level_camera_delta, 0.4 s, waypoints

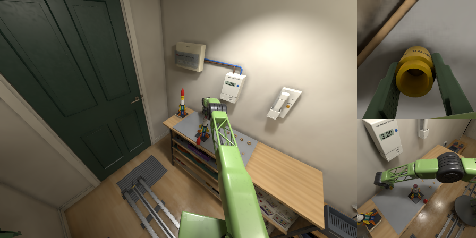R 339 898 1124, 16 99 5, 30 0 -95, 41. Base. Camera 931, 0 63 78, 100 0 0

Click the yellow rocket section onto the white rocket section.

R500457500500500500490 B500500500
